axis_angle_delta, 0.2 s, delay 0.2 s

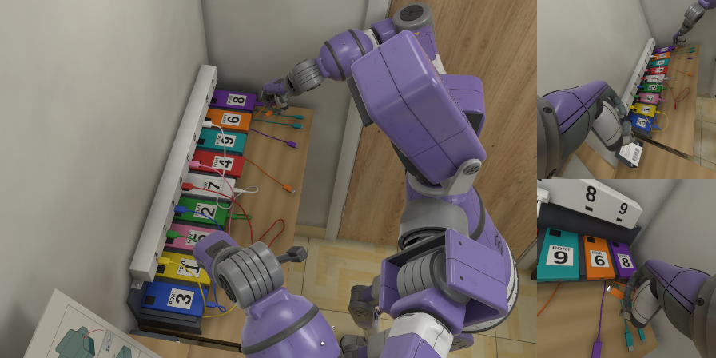R 421 -435 951, 1 7 -100, 79 -61 -3, 0, tips 18 38 106, 21 52 108, 7 45 65, -10 43 57. L 391 234 1264, 0 0 -100, -71 70 0, 5, tips 17 -32 106, 18 -62 108, 6 -43 74, -10 -41 66. Base. Camera 256 595 2078, 10 -57 -82, -98 -17 0

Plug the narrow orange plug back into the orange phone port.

right position: -0.9 1.6 1.6; rotation: 0.27 0.49 -0.83 27.5; thumb: 0.1 0.8 -0.3; index: 0.0 -0.6 -0.4; middle: 0.0 0.0 -0.1; ring: 0.0 0.0 -0.1
left position: 0.0 0.0 0.0; thumb: 0.0 0.0 0.1; index: 0.0 0.0 -0.1; middle: 0.0 0.0 0.0; ring: 0.0 0.0 0.0
base: 0.0 0.0 0.0
